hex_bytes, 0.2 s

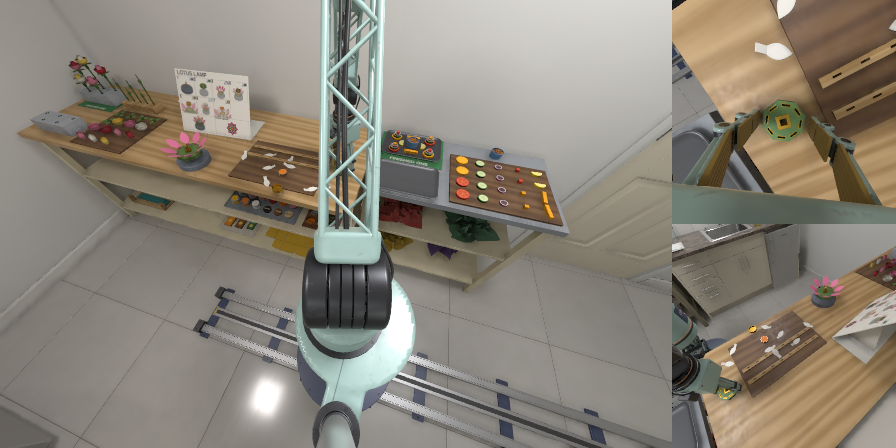R 32 717 853, 0 100 0, -60 0 80, 96. Base. Camera 745, 0 81 58, 100 0 0

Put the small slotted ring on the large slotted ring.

8008007FC805804800AE8800800800
